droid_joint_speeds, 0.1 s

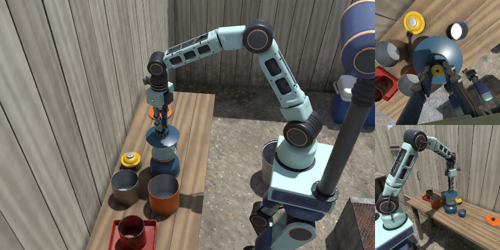R joints 19 30 27 90 -15 63 -152, 556 0 282, 1 0 -100, -28 -96 0, 26. Torso joints 419. Base. Camera 147 981 1236, 22 -71 -67, -96 -29 -1

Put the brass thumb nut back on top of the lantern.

[-0.31, -0.06, -0.42, -0.01, 0.23, -0.02, 1.85, 0.87, 0.000, 0.000, 0.000, 0.00]
